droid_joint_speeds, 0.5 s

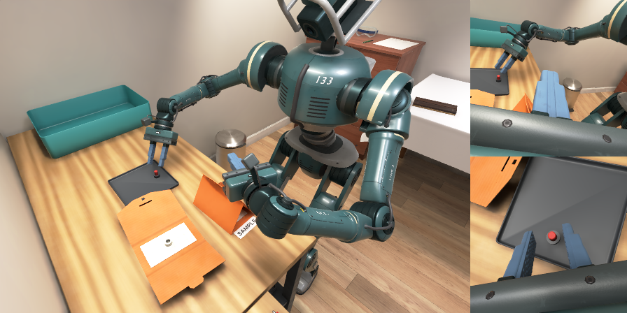R joints 9 61 -11 110 -113 58 -5, 494 -333 65, 57 31 -76, 47 -88 -1, 36. L joints 47 22 -26 85 -57 88 -62, 452 36 266, -35 -93 -7, -94 35 -3, 0. Torso joints 378. Base. Camera 791 403 658, -54 -58 -61, -72 69 -1

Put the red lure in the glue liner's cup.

[0.02, -0.04, -0.03, -0.04, -0.03, -0.02, -0.02, 0.68, 0.00, 0.00, 0.00, 0.00, 0.00, 0.00, 0.00, 1.00, 0.000, 0.000, 0.000, 0.000]
